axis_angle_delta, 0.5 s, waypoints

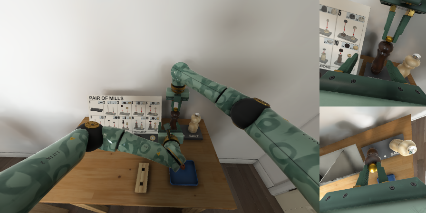R 605 -86 205, 0 -1 -100, -11 -99 1, 24. L 528 -45 154, 96 0 -27, 0 -100 0, 82. Base. Camera 152 1 601, 76 1 -65, 1 -100 0

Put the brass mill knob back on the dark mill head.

right position: -0.1 -0.2 -0.2; rotation: 0.00 -0.01 -1.00 67.9; gripper: 0.0
left position: 0.0 0.0 0.0
base: 0.0 0.0 0.0
